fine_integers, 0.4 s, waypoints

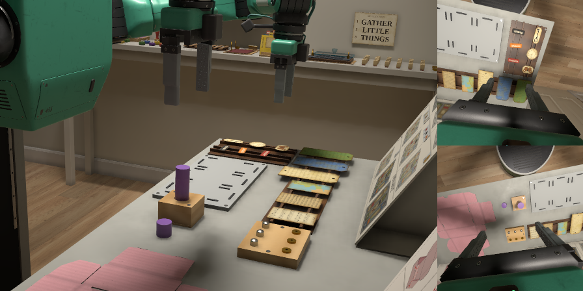R 504 -239 230, 0 0 -100, 0 100 0, 110. L 558 185 154, -1 0 -100, 0 100 0, 71. Base. Camera 814 -1004 393, -31 91 -29, 94 33 5
50420,-23937,23044,-1,-31415,33,11000,55841,18469,15438,13,-31315,-7,7100,0,0,0

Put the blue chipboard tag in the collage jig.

46938,-25727,13700,-1,-31387,16,11000,65858,17116,5430,-137,-31460,-59,7100,-28,11,1
